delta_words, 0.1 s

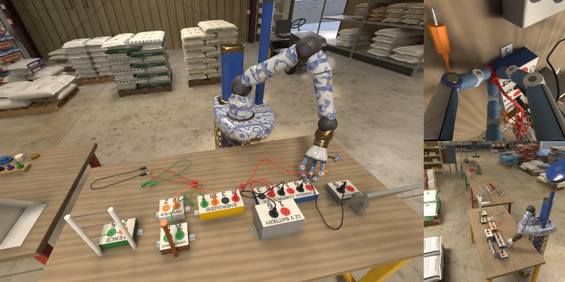R 403 674 593, -29 84 -45, -49 -54 -69, 12, tips 0 -15 146, 12 5 146, -13 5 146. Base. Camera 714, -3 60 80, 100 6 0

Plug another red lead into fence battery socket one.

R left 8 down 3 near 9 tipaway 0 close 12t500503500i498501500m503501499 B500500500
